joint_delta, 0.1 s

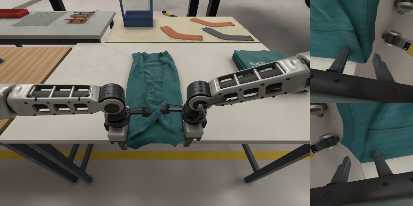R joints 93 31 -120 112 -99 63 -8, 369 -111 818, 0 0 -100, 100 0 0, 50. L joints 73 36 -97 113 70 -80 -11, 359 106 818, 0 0 -100, -100 0 0, 54. Torso joints 406. Base. Head 0 48. Camera 119 0 1277, 67 0 -74, 0 -100 0

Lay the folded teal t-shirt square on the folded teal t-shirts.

R496498498496497497499500 L497499498496497503498500 B500500500 E500501
